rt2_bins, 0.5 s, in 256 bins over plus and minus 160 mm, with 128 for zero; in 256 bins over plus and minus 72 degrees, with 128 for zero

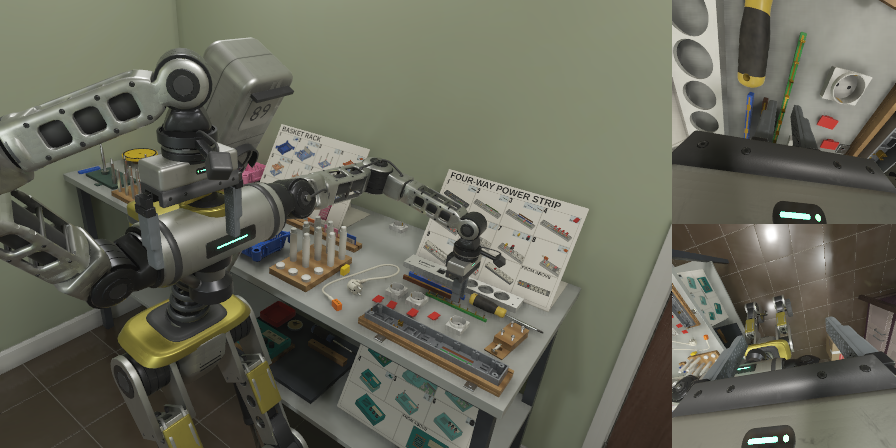R 282 -192 471, 0 0 -100, 0 -100 0, 110. L 351 561 43, 0 0 -100, 2 -100 0, 22. Base. Camera 775 -522 793, -55 70 -45, 77 64 5

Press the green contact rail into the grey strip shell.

0 128 128 128 128 128 128 0 128 128 106 128 128 128 205 128 128 128
